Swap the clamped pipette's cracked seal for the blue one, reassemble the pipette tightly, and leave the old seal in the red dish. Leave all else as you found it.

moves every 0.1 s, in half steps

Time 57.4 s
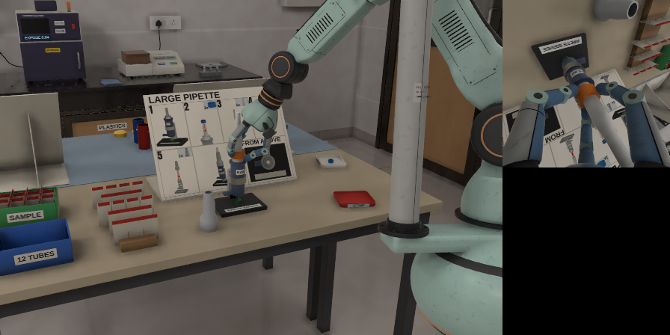C520 R497600549455588513415453523033t500477646i522513647m478513647e584487512

R502498506500448500500i487491494
R500498507500438500500
R501500509497426499500m513493494
R499500510497420499500i487491494
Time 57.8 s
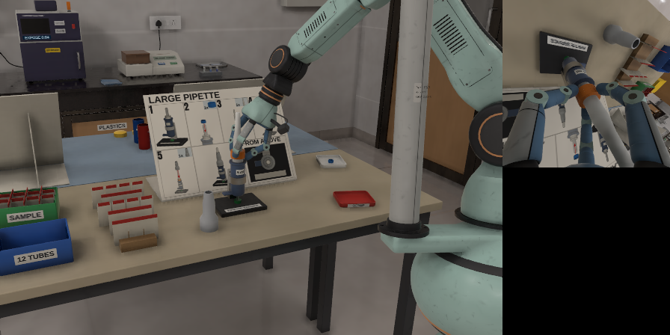C520 R497599550455589489414454478033t500478645i522513647m478513647e583491518

R498498508500420500500m513494495
R497498507500420500500
R496500508498418501500
R496500508497418499500m514494494
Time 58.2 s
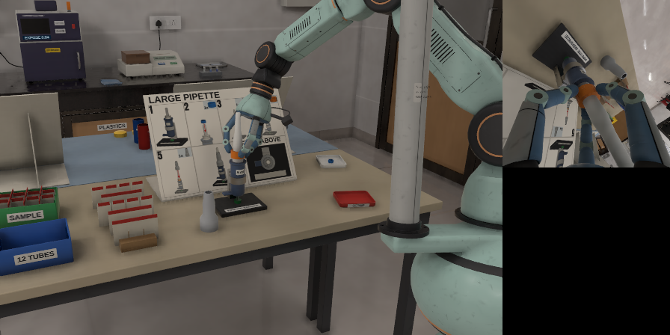C520 R496599550469588465443453432032t500478645i521513647m478513647e576501526

R494500506499422498500
R493500504500422500500i488492494
R493500504500420500500
R492500503499420498500
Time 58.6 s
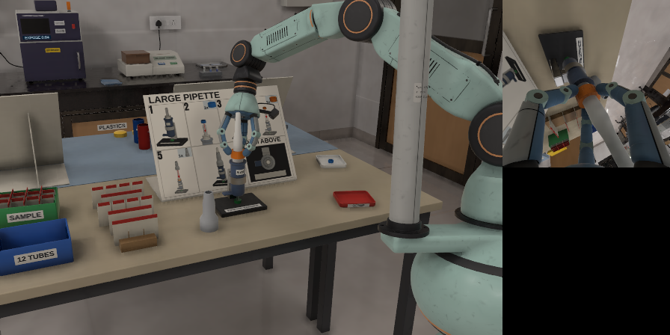C520 R495599551495589454492454412032t500478645i521513647m478513647e565517529

R493500500499422498500
R496500501499434498500
R497500499499454498500
R498500501500474500500
